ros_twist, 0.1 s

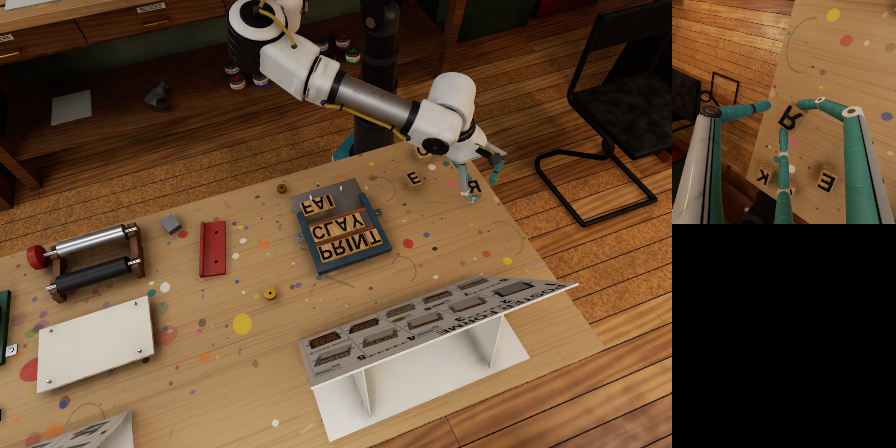R 486 -385 69, 32 27 -91, -70 -58 -42, 47, tips 0 -30 199, 26 14 200, -26 14 200. Base. Camera 559 -1060 839, -32 44 -84, 83 55 -3

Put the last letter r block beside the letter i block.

twist: {linear: {x: -0.028, y: -0.027, z: 0.003}, angular: {x: 0.04, y: 0.17, z: -0.32}}
gripper: {position: 0.032}
thumb: {thumb_x: 0.000, thumb_y: 0.000, thumb_z: 0.000}
index: {index_x: 0.000, index_y: 0.000, index_z: 0.000}
middle: {middle_x: 0.000, middle_y: 0.000, middle_z: 0.000}
cmd_vel: {linear: {x: 0.000, y: 0.000}, angular: {z: 0.00}}
